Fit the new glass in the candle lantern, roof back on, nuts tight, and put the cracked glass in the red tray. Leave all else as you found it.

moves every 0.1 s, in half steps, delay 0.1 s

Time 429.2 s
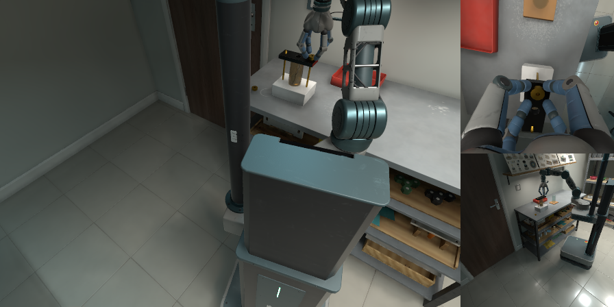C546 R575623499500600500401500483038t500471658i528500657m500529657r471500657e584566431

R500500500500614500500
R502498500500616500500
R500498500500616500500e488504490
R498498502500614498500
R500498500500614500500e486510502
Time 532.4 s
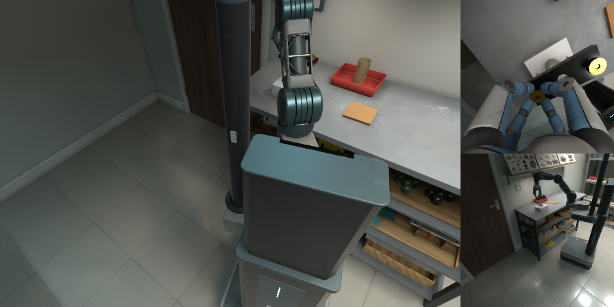C546 R552625516500600500464500407026t500478657i522500657m500523657r478500657e541569452

Rt500492500i504500500m500504500r495500500
Rm500501500r498500500
R500498500500478500500t500496500
R500492500500432500500t500501500i497500499m500497499r504500499
R500488500500398500500t500508498i489500496m500490497r511500496
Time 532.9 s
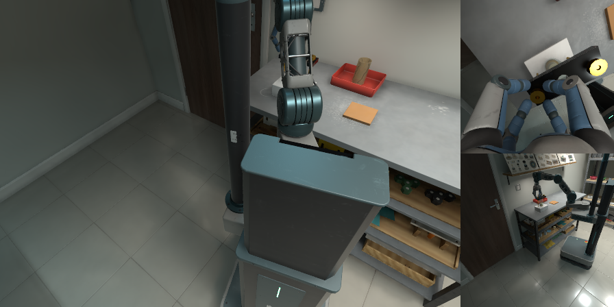C546 R552625516500600500469500405041t500469657i528500657m500529657r472500657e541569452

R502488500500384500500t500514495i481500492m500482492r519500492
R502492500500382500500t500500501i503500501m500502501r497500501
R502496500500384500500i509500503r492500503
R502498502500384500500t500493503i513500505m500512505r488500504
R500498502502382502500i507500502m500506502e514504502
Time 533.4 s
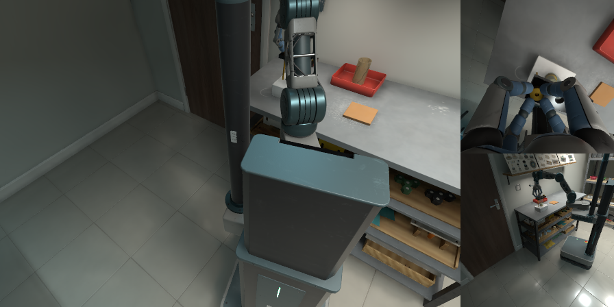C546 R552623516501600499564499423030t500474657i523500656m500523655r477500656e545566448

R500498500502382502500i502500501m500502501r498500501
R500500500500384502500i499500500r501500500
R500500500500384500500
R500498500500382500500
R502498500500382500500
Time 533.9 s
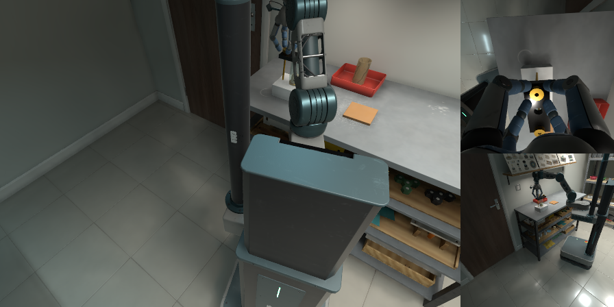C546 R552623516500600500598500520038t500472657i529500658m500529658r471500658e550567448

R502498500500384502500
R500498500500384502500
R502496502500384502500
R500494502500384500500
R500496502500384500500
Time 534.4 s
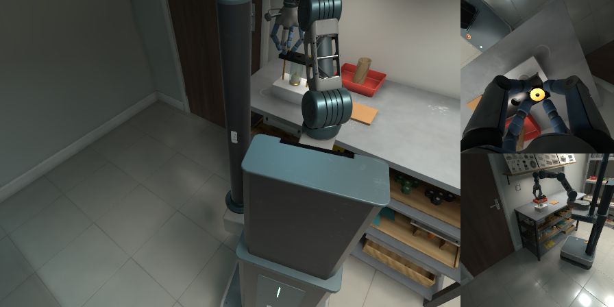C546 R552623516500600500529500596038t500472657i528500658m500529658r471500658e558567445

R502496502500384500500
R502496502500384500500e512502504
R502500500500384500500e500494500
R498502500500382500500
R498500500500382500500
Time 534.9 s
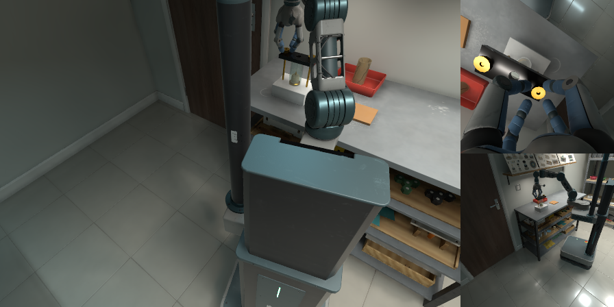C546 R552622516500600500430500571038t500472657i528500658m500529658r471500658e561567445

R502500498500384500500
R500502498500384500500
R498500500500384500500
R500500500498384500500
R500500500498384500500
